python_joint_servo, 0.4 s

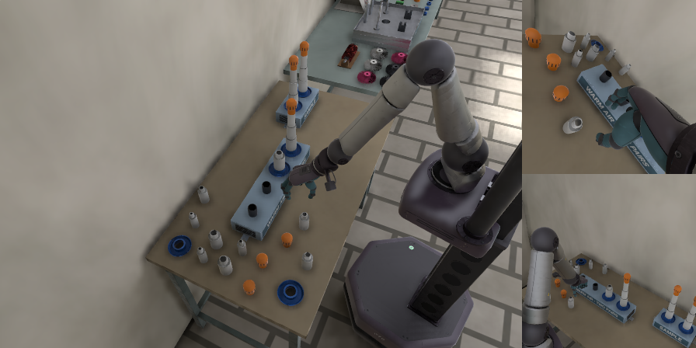R joints -40 31 -7 121 -12 -10 14, 431 270 883, 1 -1 -100, 83 56 0, 58, tips 15 10 124, 24 83 125, 6 84 126, -10 41 66, -21 39 60. Torso joints 687. Base. Camera 15 886 1884, 44 -47 -77, -77 -64 -6
arm.servo_j([-0.700, 0.548, -0.115, 2.119, -0.209, -0.179, 0.240])
arm.gripper.move(0.058)
arm.move_thumb(0.015, 0.010, 0.124)
arm.move_index(0.024, 0.083, 0.125)
arm.move_middle(0.006, 0.084, 0.126)
arm.move_ring(-0.010, 0.041, 0.066)
arm.move_little(-0.021, 0.039, 0.060)
torso.move(0.687)
base.move(0.000, 0.000, 0.000)

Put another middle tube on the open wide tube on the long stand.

arm.servo_j([-0.809, 0.620, -0.142, 2.164, -0.207, -0.291, 0.261])
arm.gripper.move(0.057)
arm.move_middle(0.006, 0.083, 0.126)
